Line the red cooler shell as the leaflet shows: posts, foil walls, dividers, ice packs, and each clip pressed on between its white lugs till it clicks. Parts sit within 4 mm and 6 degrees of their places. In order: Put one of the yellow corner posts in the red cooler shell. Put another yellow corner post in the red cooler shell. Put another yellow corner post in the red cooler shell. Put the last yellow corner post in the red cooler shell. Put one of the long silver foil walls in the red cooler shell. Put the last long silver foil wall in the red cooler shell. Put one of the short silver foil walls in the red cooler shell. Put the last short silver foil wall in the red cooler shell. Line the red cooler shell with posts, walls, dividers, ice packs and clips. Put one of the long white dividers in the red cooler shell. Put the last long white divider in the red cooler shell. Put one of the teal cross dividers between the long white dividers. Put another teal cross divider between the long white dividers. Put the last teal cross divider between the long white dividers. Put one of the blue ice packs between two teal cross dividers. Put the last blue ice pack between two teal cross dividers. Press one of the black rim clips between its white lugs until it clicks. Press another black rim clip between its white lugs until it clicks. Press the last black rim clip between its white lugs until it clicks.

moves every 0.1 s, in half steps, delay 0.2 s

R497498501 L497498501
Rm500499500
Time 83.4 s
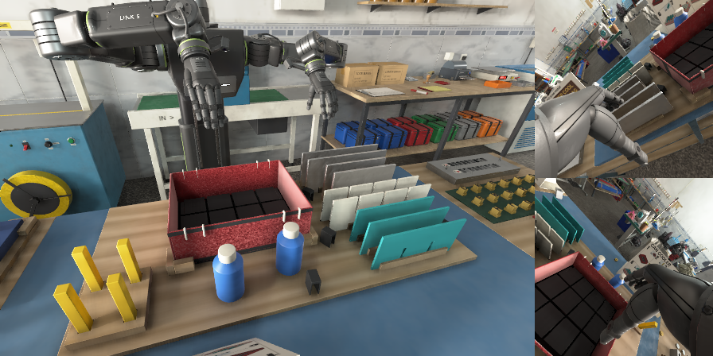C532 R470545389500600500541500409080t513490603i518589604m503589605r489590602l476588586e385510415 L540562453500600500459500591081t513510603i518411604m503410605r489410602l476412586e567532539

Ri498500500m500484499r500491501l500498501
Ri496500500m500463488r500464495l502480506
Ri496500500m501453468r502446473l505455497
Ri497500500m502464463r502456456l506448473
Rm501484473l503467461
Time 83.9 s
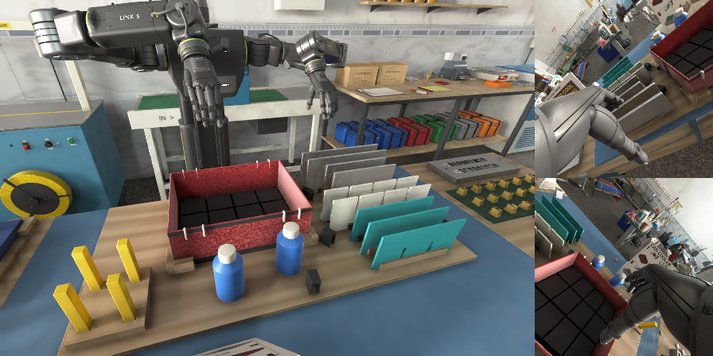C532 R470545388500600500541500409073t513490603i515589604m503562599r489566601l477576590e385510415 L540562453500600500459500591081t513510603i518411604m503410605r489410602l476412586e567532539

Rm501496488l502489470
Rm500499494l500500486
Rm500500496r500501496l501500495
R498500503m500500497l500501497 Lm500501500
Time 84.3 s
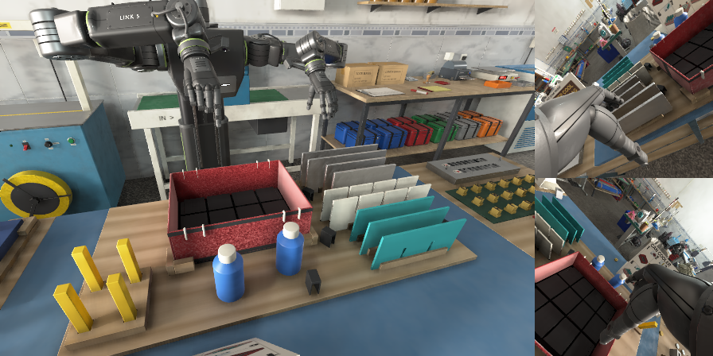C532 R470545388500600500541500409060t513489603i513589604m505537566r491533560l482532554e385510415 L540562453500600500459500591081t513510603i518411604m503410605r489410602l476412586e567532539

Rr500501497l500500499 Li498500500m500516499r500509501l500502501
Rl500500499 Li497500500m500537488r500536496l502520506
Li496500500m501547468r502554473l505545497
Li497500500m502536463r502544457l506552473
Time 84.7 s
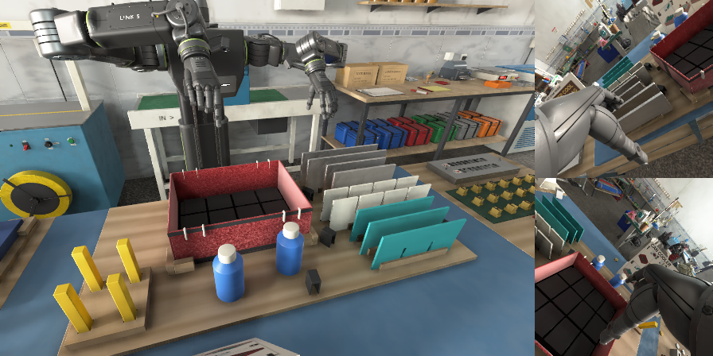C532 R470545389500600500541500409061t513489603i513589604m505537562r491534556l482533550e385510415 L540562453500600500459500591081t513510603i517411604m503420605r489415603l476414587e567532539

Lm501516473r502521462l504533460
Li499500500m501504488l502511468
Lm500501494l500500488
Lm500500496r500500498l501500498
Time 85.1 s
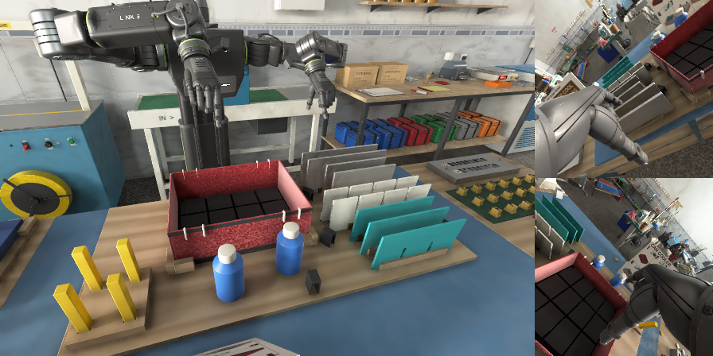C532 R470545389500600500541500409061t513489603i513589604m505537562r491534556l482533550e385510415 L540562453500600500459500591061t513510603i513411604m505463567r491467561l482468558e567532539

Lm500500497r500500498l500500498 B504500497
Ll500500498 B514502490
Lr500500498 B527503480
Ll500499499 B538504472
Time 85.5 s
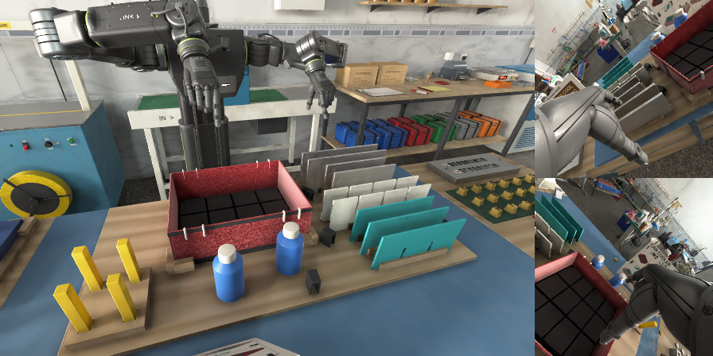C532 R470545388500600500541500409061t513489603i513589604m505537562r491534556l482533550e385510415 L540562452500600500459500591061t513511603i513411604m505463563r491467558l482468551e567532538

B544504468
L500502496r500499499 B543504469
B537503473
B526502480
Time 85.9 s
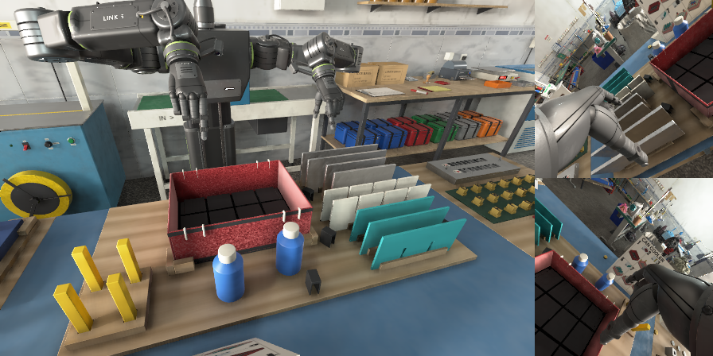C532 R467546373500600500534500406061t513489603i513589604m505537562r491534556l482533550e384510406 L541562431500600500466500594061t513511603i513411604m505463562r491467557l482467550e575532516

B513501490
hold
hold
hold
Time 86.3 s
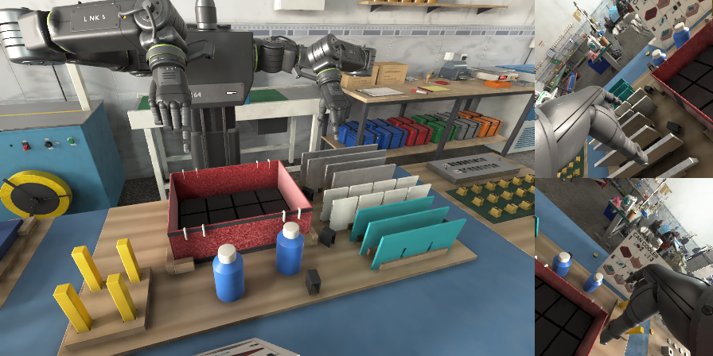C532 R463546361500600500528500404061t513489603i513589604m505537562r491534556l482533550e382510400 L541562415500600500472500596061t513511603i513411604m505463562r492466556l482467550e580531498

hold
hold
hold
hold
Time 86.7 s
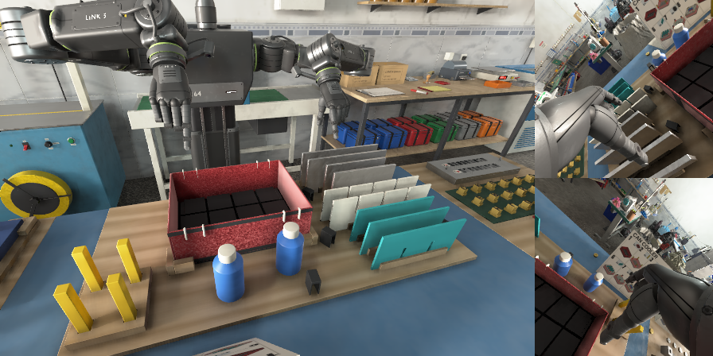C532 R463545361500600500528500404061t513489603i513589604m505537562r491534556l482533550e382510400 L541562415500600500472500596061t513511603i513411604m505463562r492466556l482467550e580532497

hold
hold
hold
R490508493t500502500i500499500e495496502
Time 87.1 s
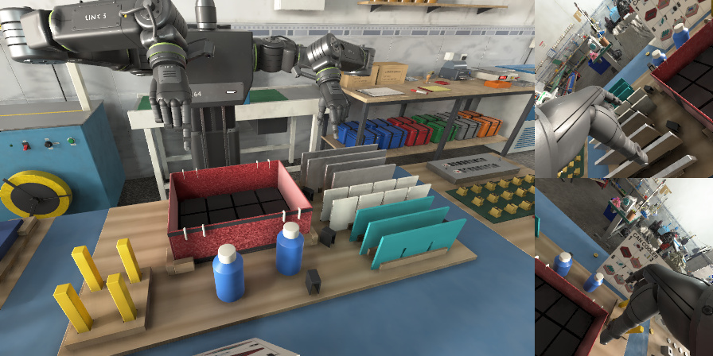C532 R463545362500600500528500404061t513489603i513589604m505537562r491534556l482533550e382510400 L541562416500600500472500596061t513511603i513411604m505463562r492466556l482467550e580532498

R478518484t500507501i500494501e486490507
R462534471t500512501i500488501e476492509
R450548459t500515501i500485501e468510508
R439560445t500513500i500486500e465524507
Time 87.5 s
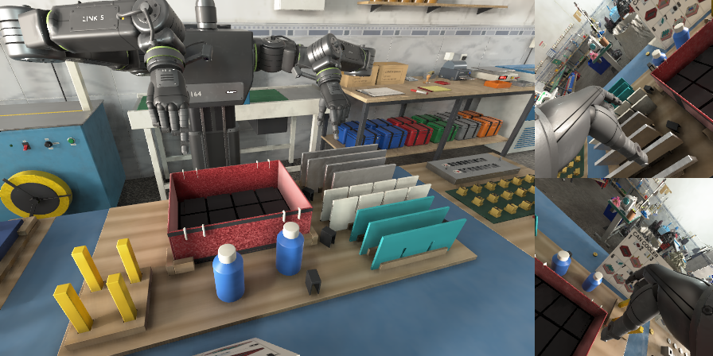C532 R462547360500600500528500404054t513494604i513585605m505537562r491534556l482533550e381509400 L541562415500600500472500596061t513511603i513411604m505463562r492466556l482467550e580532498

R429570437t500512500i500487500
R424576433t500502500i500498500
R422576432t500512499i500490499m500500499r500500499
R424576433t500501500i500498500m501500500r501500500
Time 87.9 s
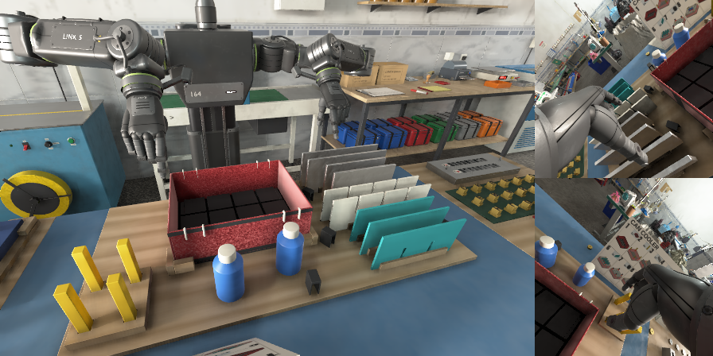C532 R452557351500600501528501404029t513510604i513567605m505537562r491534556l482533550e375512401 L541562415500600500472500596061t513511603i513411604m505463562r492466556l482467550e580532498

R427574436t500503500i500496500m500500501r501500500
R440574448t500505500i500495500m500500501r500499500
R454574461t501518496i502482496m500500498r499500498l500501498
R471574477t500502500i500499500m500500499r499500500l501500500e498530499
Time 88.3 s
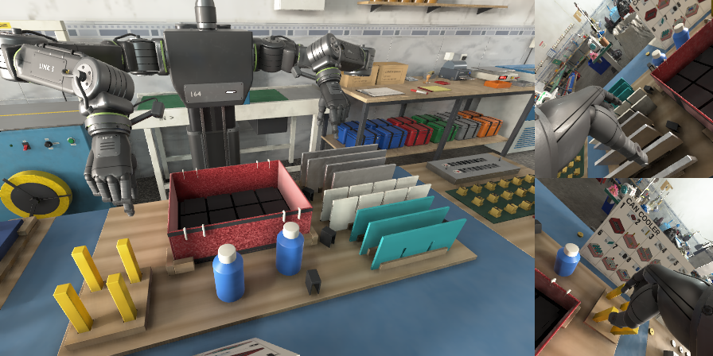C532 R441570339500600501528501404024t513514604i513563605m505537563r492534555l482532550e370519402 L541562415500600500472500596061t513511603i513411604m505463562r492466556l482467550e580532498

R485572489i499506501l500500501e503528497
R493562497m500500501r500500501e509522495
R497548501
R498530504
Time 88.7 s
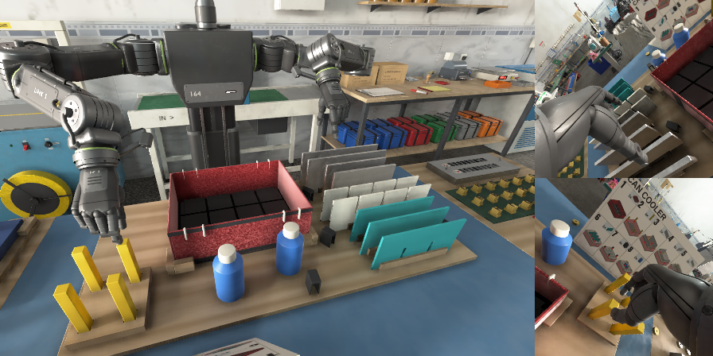C532 R436582335500600500528501404017t513519604i513560605m505537562r491534555l482533550e369525402 L541562415500600500472500596061t513511603i513411604m505463562r492466556l482467550e580531498

Rt500499500
hold
hold
hold
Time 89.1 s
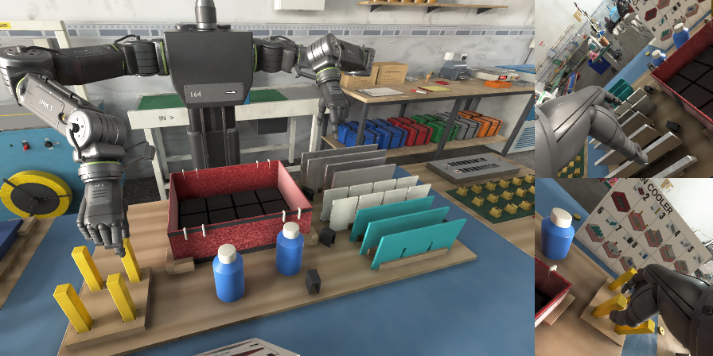C532 R436587335500600500528500404020t513516604i513563605m505537562r491534555l482533550e370527402 L541562415500600500472500596061t513511603i513411604m505463562r492466556l482467550e580532498

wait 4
Rt500505500i500495500
hold
Rt500505500i500494500
Rt500504500i500494500
Rt500504500i500494500
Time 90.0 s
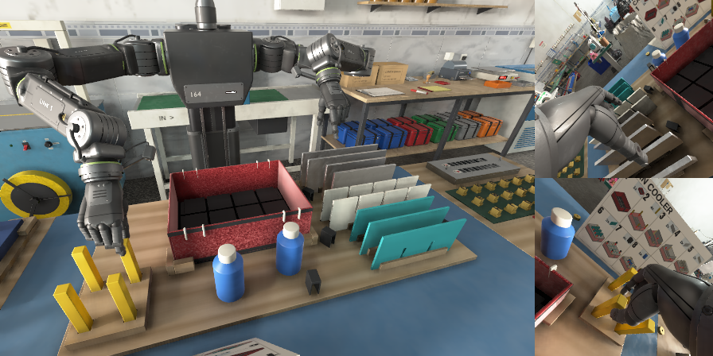C532 R436587335500600500528500404015t513520604i513559606m505537562r491534555l482533550e370527402 L541562415500600500472500596061t513511603i513411604m505463562r492466556l482467550e580532498

Rt500504500i501494500
Rt500504500i501494500
Rt500502500
R498488504t500504499i500494498l501500499 L504502495
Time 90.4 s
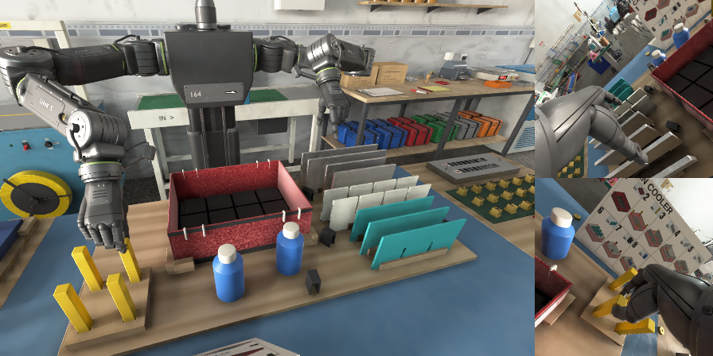C532 R436587335500600500528500404008t513524605i513553606m505537562r491534555l482533550e370527402 L541562415500600500472500596061t513511603i513411604m505463562r492466556l482467550e580532498

R498472504t501510497i501490496m500500498r500500498l501500498 L515508485e499496493
R499446502t501514495i502487494m500500497 L530516470e501498494
R499418502i502488495r500500497l501500498 L545524456e500498489
R499394502t501515496i502487496m500500497l501500498 L548526453e499506487
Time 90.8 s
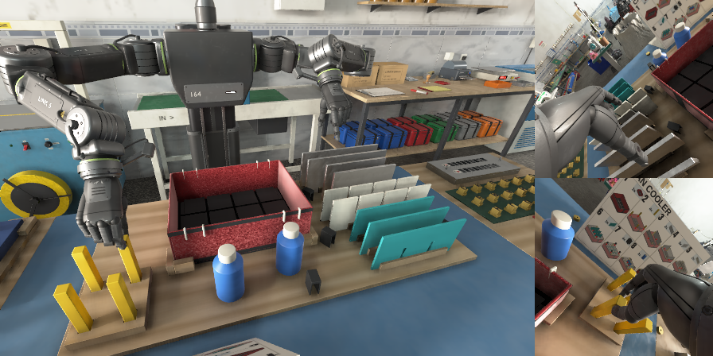C532 R436585335500600500528500404006t513524605i513550605m505537561r491534554l482533549e369526402 L542563414500600500472500596061t513511603i513411604m505463562r492466556l482467550e580532497

R499376502t501514496r500500498 L542524457
R502372505m500500497r500500498l500500498 L530516471
R507380514
R521400528m500500497r500500498l500500498 L506502496
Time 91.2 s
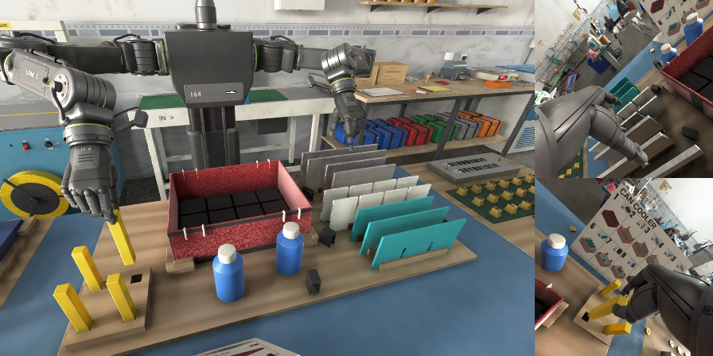C532 R436568335500600500528500404006t513525604i513551606m506537558r492533552l483533547e368520403 L549567406500600501472499596061t513511603i513411604m505463562r492466556l482467550e580532495

R537426546
R557452566503500499500m500500498r500501498l500501498e519468497
R573476583e527470494
R583490596m500501498r500501498e535458495
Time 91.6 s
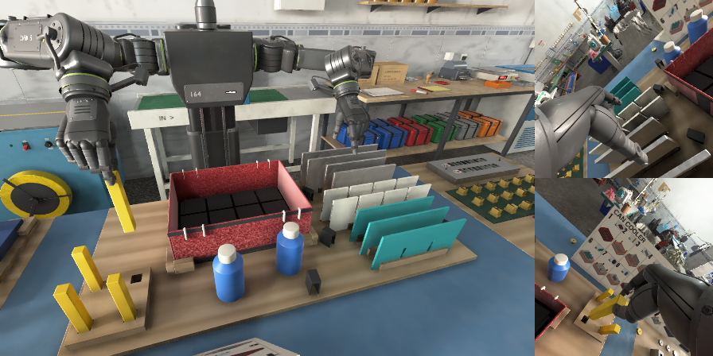C532 R440552340500600500528500404006t513525604i513551606m506537555r492533550l482533545e369514404 L551568405500600500472500596061t513511603i513411604m505463562r492466556l482467550e579532495

R589496603503500499500e543448497
R591498607e554440497
R591500607503500499500e564432499
R591500607504500500500e575428504
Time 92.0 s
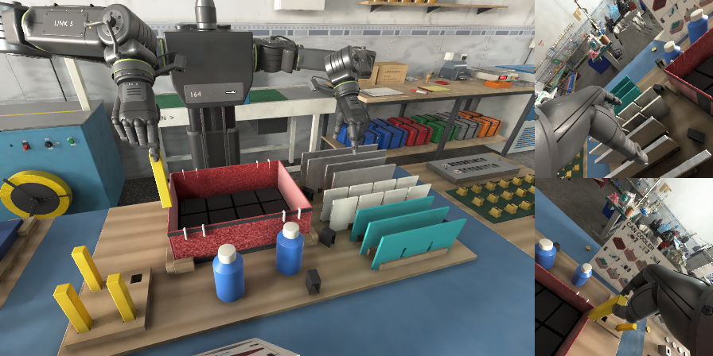C532 R453550355501600501528501404006t513525604i513551606m506538553r492534548l482534543e373508403 L551568405500600500472500596061t513511603i513411604m505463562r492466556l482467550e579533495

R590500606e582430507
R590500606503500499500e589432512
R590500606503500499500e596438515
R590500606503500497500e600446516 L497498501
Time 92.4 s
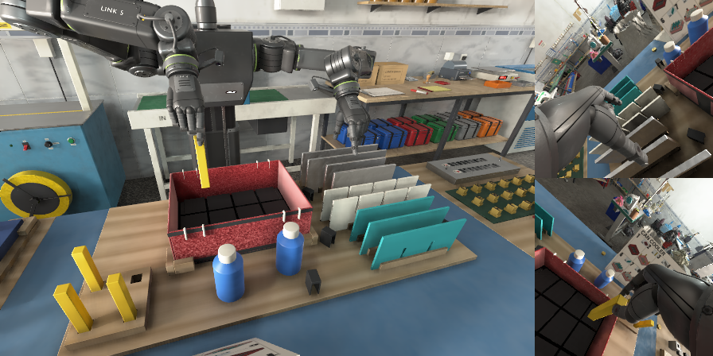C532 R469551372501600502528502404006t513525604i513551606m506538553r492534548l482534543e385496404 L551568405500600500472500596061t513511603i513411604m505463562r492466556l482467550e579533495

R590500606e606444528
R590500606e607454530
R590500606503500499500e608466531
R590498606e605480530
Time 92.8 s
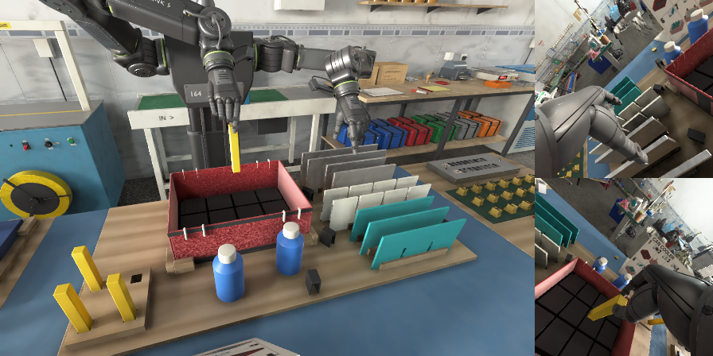C532 R482551387502600503528503404006t513525604i513551606m506538553r492534548l482534543e400486407 L551568405500600500472500596061t513511603i513411604m505463562r492466556l482467550e579532495

R587500602503500499500e603490529
R578502592503500497500e590502523
R563508577e576514515
R545516556e557524505
